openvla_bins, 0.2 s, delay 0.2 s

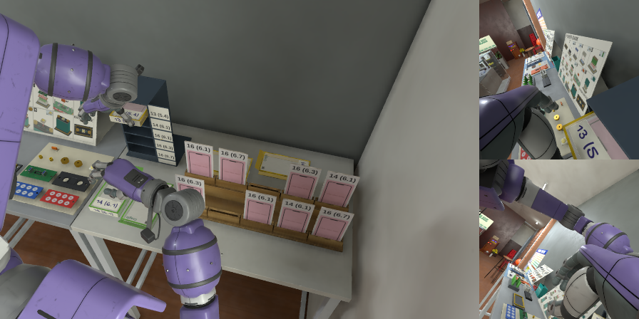R -315 58 764, -71 17 68, -52 -78 -35, 24, tips 15 28 124, 24 66 126, 6 66 125, -10 40 66. L -376 -117 965, -2 50 87, 97 22 -10, 96, tips 15 16 121, 21 -106 124, 4 -110 124, -13 -110 120. Base. Camera 857, 5 -69 -72

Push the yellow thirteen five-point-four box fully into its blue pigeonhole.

128 128 128 128 128 128 64 128 128 128 128 128 128 128 128 128 128 128 128 128 127 129 128 128 128 255 128 128 128 128 128 128 128 128 128 128 128 128 128 128 128
